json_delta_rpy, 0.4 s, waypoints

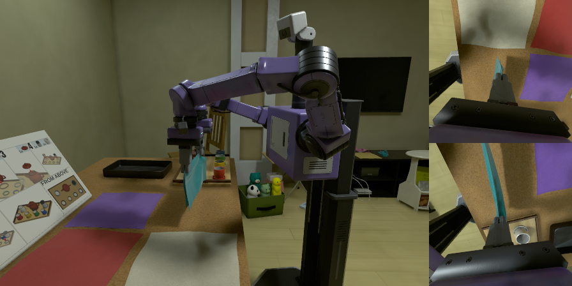R 455 57 179, -2 2 -100, 97 -24 -2, 2. L 503 251 180, 2 3 -100, 97 -24 2, 2. Base. Camera 482 937 410, -9 -97 -22, -100 10 -1

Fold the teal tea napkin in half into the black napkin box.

{"right": {"position": {"x": 43.2, "y": 16.7, "z": 2.9}, "rotation": {"roll": 4.3, "pitch": 1.2, "yaw": -12.5}}, "left": {"position": {"x": 82.1, "y": 3.2, "z": 6.4}, "rotation": {"roll": 6.0, "pitch": -6.1, "yaw": -11.7}, "grip": 0.03}, "base": {"forward": -0.1, "left": 0.0, "turn_left": 0.0}}
